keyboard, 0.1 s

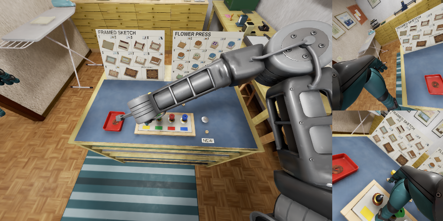R -100 475 281, 0 100 0, -16 0 99, 64, tips 15 -8 124, 15 98 126, 6 43 75, -10 40 66. L -412 218 185, 0 100 0, 41 0 -91, 96, tips 15 12 123, 21 -106 124, 4 -106 125, -13 -107 122. Base. Head -24 58. Camera 1430, 0 85 53, 100 0 0

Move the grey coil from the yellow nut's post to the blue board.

R> f3 x17 thumb 0 2 -3
